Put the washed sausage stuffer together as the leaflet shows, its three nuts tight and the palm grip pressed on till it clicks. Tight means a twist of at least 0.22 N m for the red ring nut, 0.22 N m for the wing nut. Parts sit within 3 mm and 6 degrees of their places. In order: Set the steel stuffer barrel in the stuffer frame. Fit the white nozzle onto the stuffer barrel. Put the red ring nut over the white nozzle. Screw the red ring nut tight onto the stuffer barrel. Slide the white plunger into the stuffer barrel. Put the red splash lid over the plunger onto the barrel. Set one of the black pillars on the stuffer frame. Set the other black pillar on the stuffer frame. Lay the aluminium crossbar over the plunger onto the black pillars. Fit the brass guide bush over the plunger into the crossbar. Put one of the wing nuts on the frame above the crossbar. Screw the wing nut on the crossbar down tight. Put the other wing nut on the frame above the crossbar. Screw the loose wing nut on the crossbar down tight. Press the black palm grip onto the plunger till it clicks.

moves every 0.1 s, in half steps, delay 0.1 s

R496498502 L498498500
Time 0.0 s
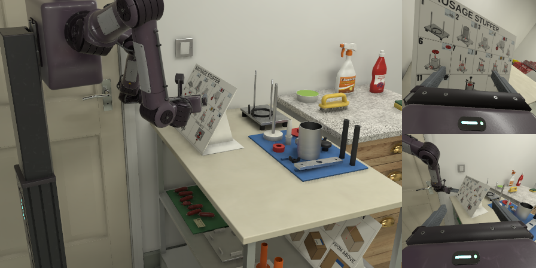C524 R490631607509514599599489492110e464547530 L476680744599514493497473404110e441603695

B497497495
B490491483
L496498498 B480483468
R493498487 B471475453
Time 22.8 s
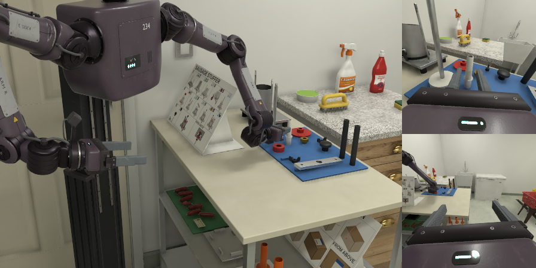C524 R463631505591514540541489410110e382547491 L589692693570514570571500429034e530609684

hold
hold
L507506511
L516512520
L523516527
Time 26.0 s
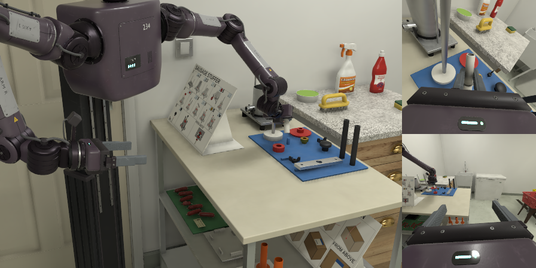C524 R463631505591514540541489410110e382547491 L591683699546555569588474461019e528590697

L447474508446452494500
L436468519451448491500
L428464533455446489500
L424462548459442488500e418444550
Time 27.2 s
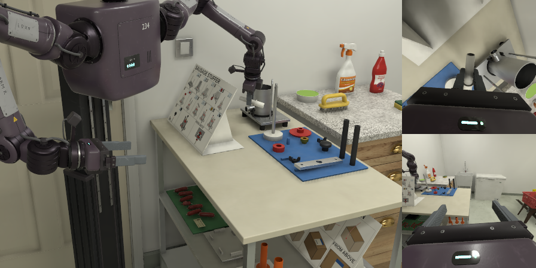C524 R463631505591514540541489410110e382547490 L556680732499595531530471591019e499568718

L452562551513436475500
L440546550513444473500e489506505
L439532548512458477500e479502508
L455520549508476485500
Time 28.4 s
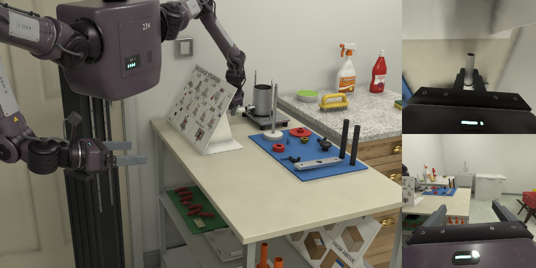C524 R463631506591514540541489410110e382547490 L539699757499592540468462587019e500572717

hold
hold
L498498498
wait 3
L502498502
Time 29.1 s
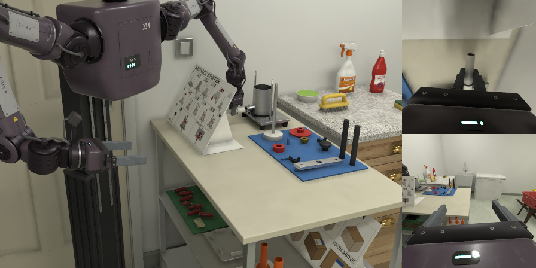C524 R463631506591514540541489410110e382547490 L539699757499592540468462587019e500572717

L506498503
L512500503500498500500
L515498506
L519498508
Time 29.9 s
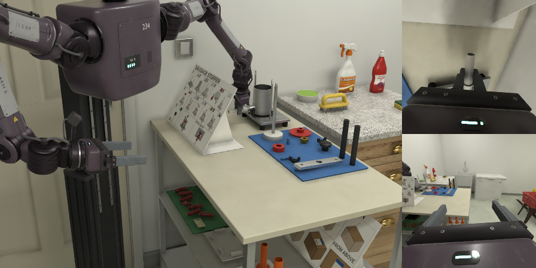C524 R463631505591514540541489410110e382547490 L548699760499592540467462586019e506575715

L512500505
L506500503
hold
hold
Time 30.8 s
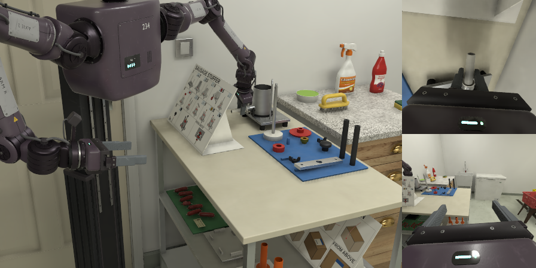C524 R463631505591514540541489410110e382547490 L550699760499592540467462586032e508576714

L496498502
hold
hold
hold
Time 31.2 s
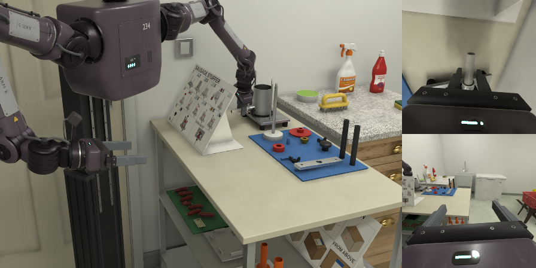C524 R463631506591514540541489410110e382547491 L550699761499592540467462586034e508576714

hold
hold
hold
L496498500
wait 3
L502480496
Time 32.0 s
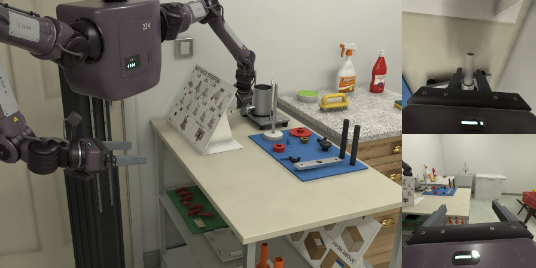C524 R463631506591514540541489410110e382547490 L549699761499592540467462586034e508576714

L507458489500502500500
L512438477500508502500
L518424466497516506500
L522418446497538512500
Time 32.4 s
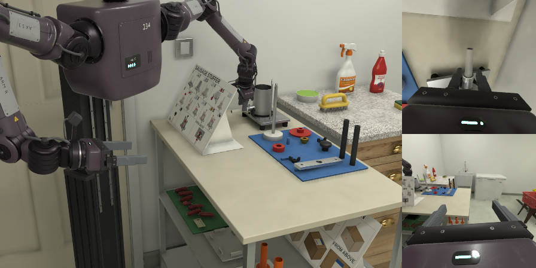C524 R463631506591514540541489410110e382547490 L552691758499592540470462587034e502572716

L524420428496558516500
L523424418501568512500
L524430410503570506527e455472507
L522436404506572503500e455476505
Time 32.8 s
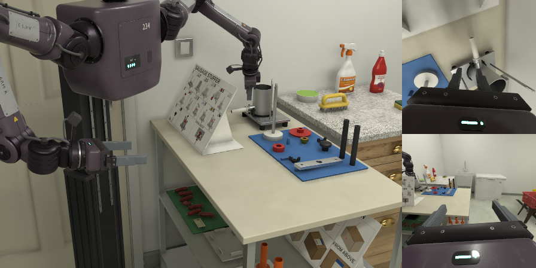C524 R463631506591514540541489410110e382547490 L557673743506592538509462592034e493565719

L521442400510572499500
L515450399514570499500
L513458397516570502500
L520476406519568510500
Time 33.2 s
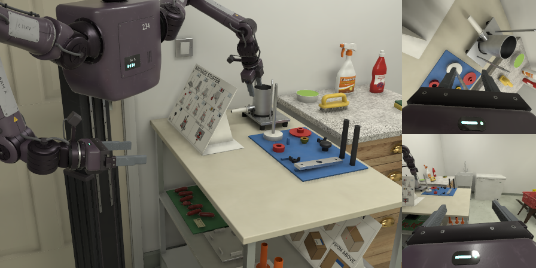C524 R463631505591514540541489410110e382547491 L562660721526590536555456571061e484559719

L533498419522564520500
L553532439525560527500
L567560459531556525500
L562576466539556516500
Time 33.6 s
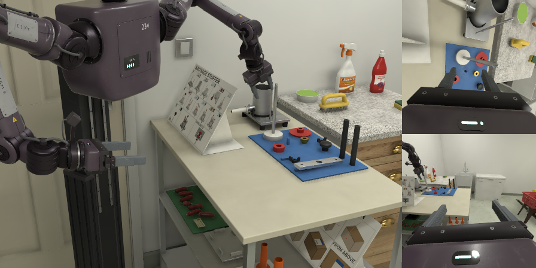C524 R463631505591514540541489410110e382547491 L571662702532587537589459520061e502565716

L546580469543556509500
L525574469546552503500
L512570463549550497500
L498568460553548494500
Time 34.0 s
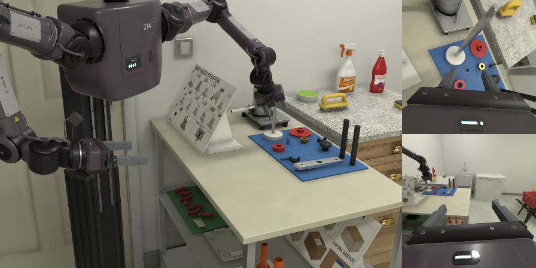C524 R463631505591515540541489410110e383547491 L581677695542577548591466475061e514576710

L488564459557546494500
L483562456559542494500e544580446
L477558455557538492500
L480542460547532493500
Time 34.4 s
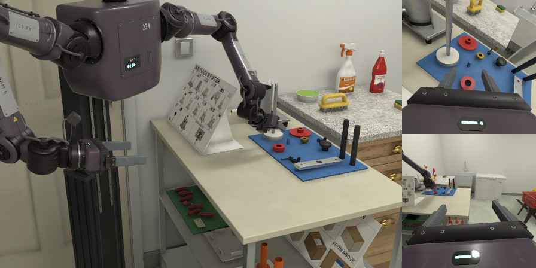C524 R463631505591514540541489410110e382547491 L578694684565549557571486431061e527597696

L483528472535522496500
L489514487517512496500
L496504498504504498500
hold
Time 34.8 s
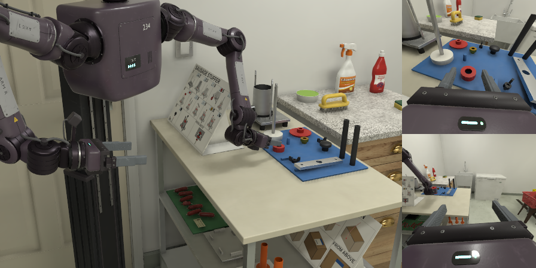C524 R463631505591514540541489410110e383547491 L576699679575534556560500420061e530603689

hold
L498500502
hold
hold
L500500502
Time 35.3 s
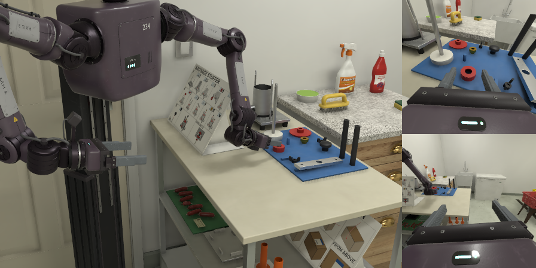C524 R463631505591514540541489410110e383547491 L576700679575534556560500420061e530603689

hold
hold
hold
L503506506
L511516511
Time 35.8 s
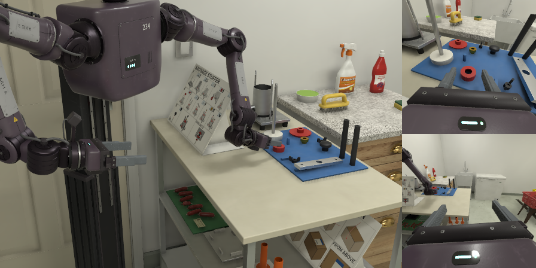C524 R463631505591514540541489410110e383547491 L576700679575534556560500420061e530603688

L520526516
L526530521
L524528521
L518524516
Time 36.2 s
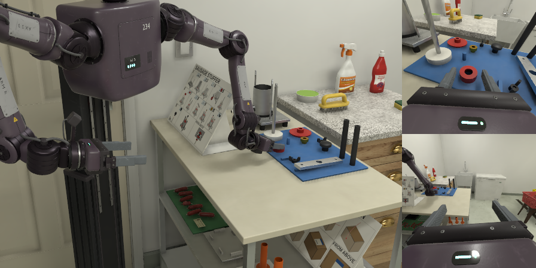C524 R463631505591514540541489410110e383547491 L581706683575534556560500420061e533605683

L511516511
L505510509
L502504504
hold
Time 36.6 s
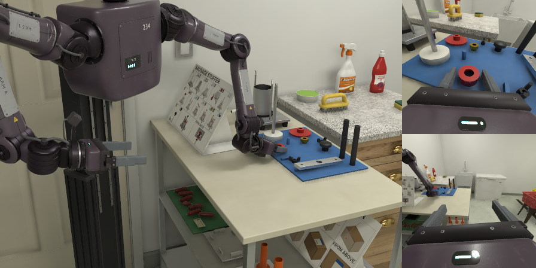C524 R463631505591514540541489410110e383547491 L584709685575534556560500420061e534607681

hold
L498498502500500500477
hold
hold
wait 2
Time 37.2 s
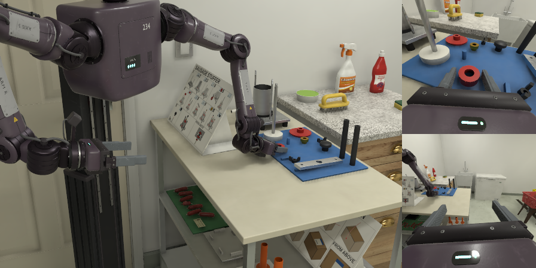C524 R463631505591514540541489410110e383547491 L584709685575534556560500420061e534606681

hold
hold
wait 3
L500482500496498498500
L500466496490494497500
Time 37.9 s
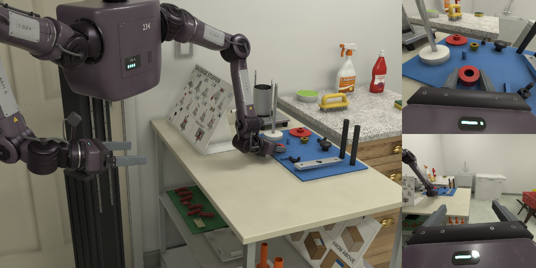C524 R463631505591514540541489410110e383547491 L584709685575534556560500420047e534606681

L503468488473482491500
L508478479455470485500
L512486477446464482500
L513486475444462480500
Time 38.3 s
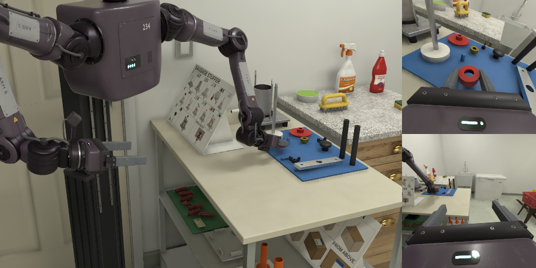C524 R463631505591514540541489410110e383547491 L585703682570542558570481431047e531602688

L512484477444462480500
L510482481444460480500
L509478491446458482500e488492515
L506476497447456484500
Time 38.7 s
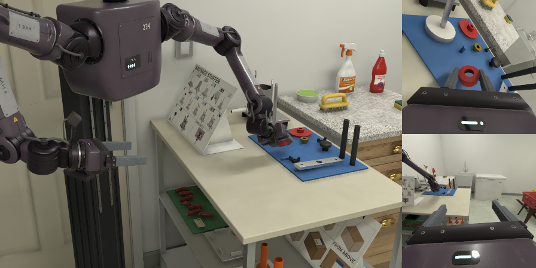C524 R463631505591514540541489410110e383547491 L588700677558560555580444476047e525602696

L504470504447454484500
L497466514449452487500
L491456529449450489500
L481448542450450493500
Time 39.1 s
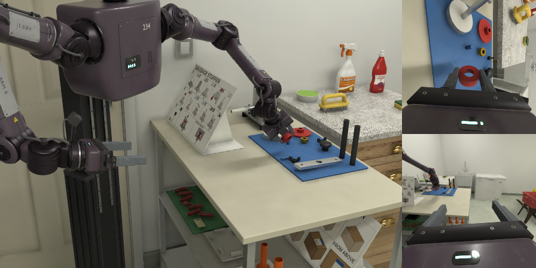C524 R463631505591514540541489410110e383547491 L588693678547575547572437529047e522593702

L468440557454454497500
L453436567458460502500
L440438572465468508500
L430444573470472515500e448392517
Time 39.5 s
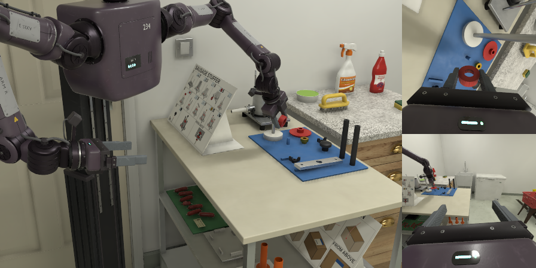C524 R463631506591514540541489410110e383547491 L582681690535587535556450566047e516575709

L422452572476474522500
L418464576481474526500
L415486581488466533500
L418508588494458538500
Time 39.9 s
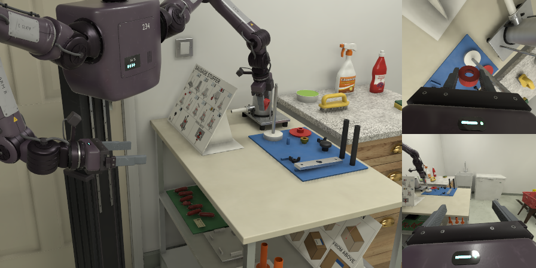C524 R463631505591514540541489410110e382547491 L564670708511597523544474586047e504553711

L434534592504448535500
L452556591515440526500
L460570588527440513500
L457574586534444500500
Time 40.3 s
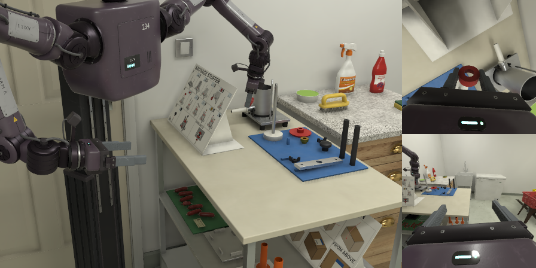C524 R463631505591514540541489410110e382547491 L552677725482595525516478596047e510561711

L447566581538450486500
L438556574539460476500
L439544560528476479500
L449534545515488488500
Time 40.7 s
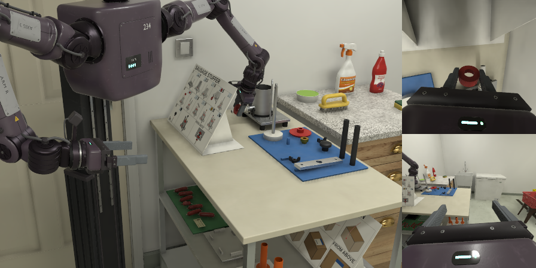C524 R463630506591514540541488410110e383547491 L540693745477588543474452584047e514571710

L464522536
L475514531
L486508523
L490504515
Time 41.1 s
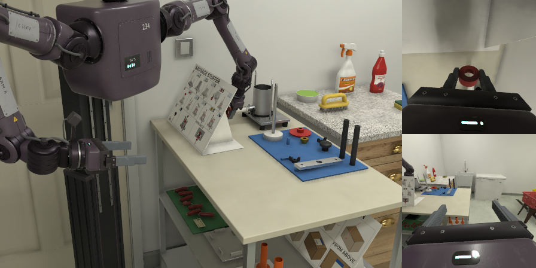C524 R463631505591514540541489410110e382547491 L533698753479586546469450581047e514572710

L493500507
hold
hold
hold
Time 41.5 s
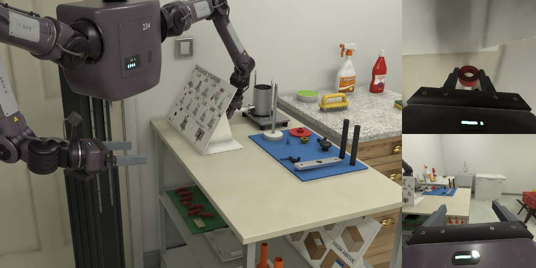C524 R463631506591514540541489410110e382547491 L532699754479587546469450581047e514572710

hold
hold
L502500502500502496500
L508500505503504492500
L513500507505506488500
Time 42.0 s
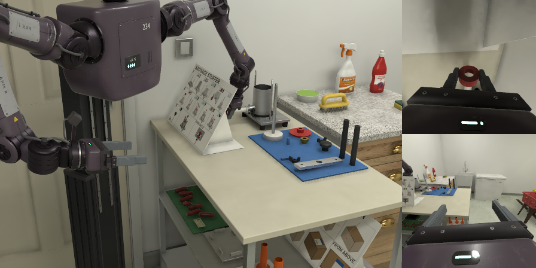C524 R463631506591514540541489410110e382547491 L533699755481587546469450581047e514572710

L519500510508510483500
L525498513508514479500
L531496515508514477500
L537496516508514477500
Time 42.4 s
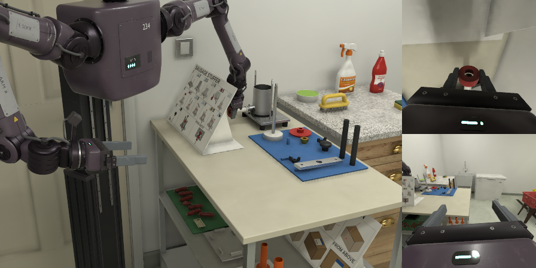C524 R463631505591514540541489410110e382547491 L538699757497585552469450581047e514570710

L542498517508514477500
L542498517506512483500
L539498514505508488500
L533496514
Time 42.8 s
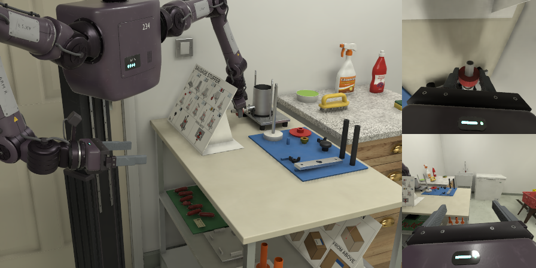C524 R463631505591514540541489410110e382547491 L548699761514582556469450581047e514570710

L525496511
L517496508
L510498503
hold
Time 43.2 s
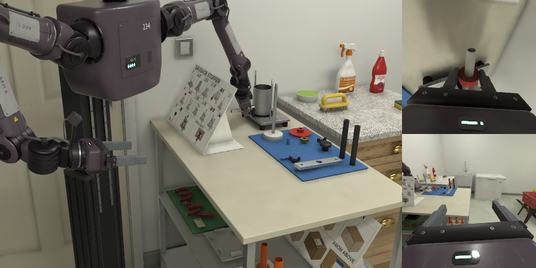C524 R463631505591514540541489410110e382547491 L553698763515581556470450581047e514573710

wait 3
L500498502
L500498502500500498510
L500498502500500498508
hold
hold
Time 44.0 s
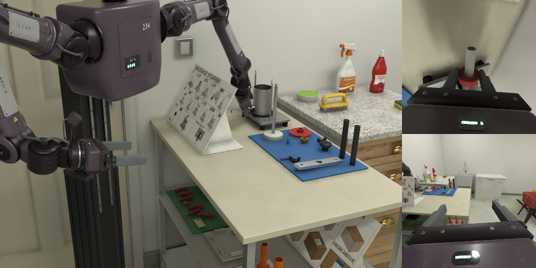C524 R463631505591514540541489410110e382547491 L554698763516581556469450581047e514573710

L498500500
hold
hold
hold
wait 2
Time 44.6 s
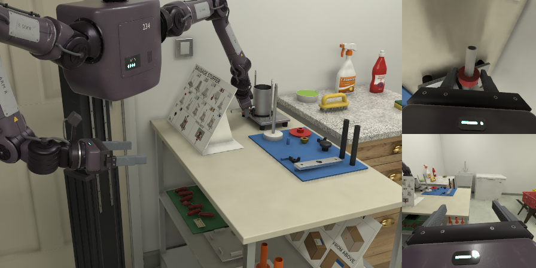C524 R463631506591514540541489410110e382547491 L554699763516581556469450581055e514573710

L496498498
hold
hold
hold
L502496500483500494500
